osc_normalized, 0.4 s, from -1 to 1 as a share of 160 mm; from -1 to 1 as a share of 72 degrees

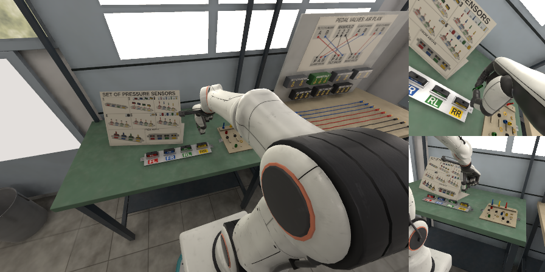R 574 -18 981, 1 -1 -100, 100 -6 1, 0, tips 25 53 154, 26 78 157, 9 64 89, -14 60 80, -31 60 72. Base. Camera 19 132 1492, 68 -21 -70, -30 -95 0

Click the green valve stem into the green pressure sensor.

[-0.099, 0.426, -0.271, 0.000, 0.000, 0.000, 0.99, 0.000, 0.000, 0.000, 0.000, 0.000, 0.000, 0.000, 0.000, 0.000, 0.000, 0.000, 0.000, 0.000, 0.000, 0.000, 0.000, 0.000, 0.000]
